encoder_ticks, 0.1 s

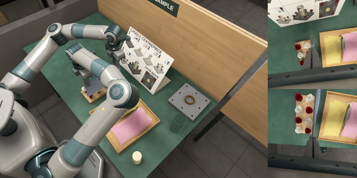R joints 120 5 -95 103 -61 82 -80, 445 91 229, 0 0 -100, -8 -100 0, 2. L joints 104 20 -84 80 -78 102 -121, 652 76 230, -1 0 -100, -7 -100 0, 2. Torso joints 593. Base. Camera 247 -514 1078, 37 39 -84, 74 -68 1
3414,2104,968,3225,1352,2976,1134,2,3229,2272,1090,2962,1155,3214,666,2,593,0,0,2048

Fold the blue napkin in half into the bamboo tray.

3414,2102,967,3222,1353,2977,1134,0,3228,2274,1090,2962,1155,3213,664,0,593,-5,-26,2049
